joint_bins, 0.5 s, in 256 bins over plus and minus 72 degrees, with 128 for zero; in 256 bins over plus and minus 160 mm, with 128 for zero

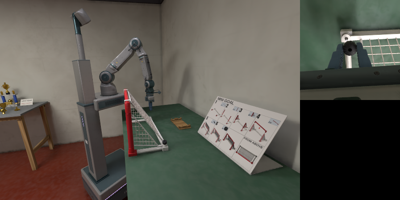R joints 45 42 -12 128 36 14 123, 278 -317 123, 0 0 -100, -54 -84 0, 26. Torso joints 609. Base. Camera -549 -1131 492, 69 68 -24, 69 -72 -4

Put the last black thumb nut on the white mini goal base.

129 128 131 131 129 125 131 0 128 128 128 128
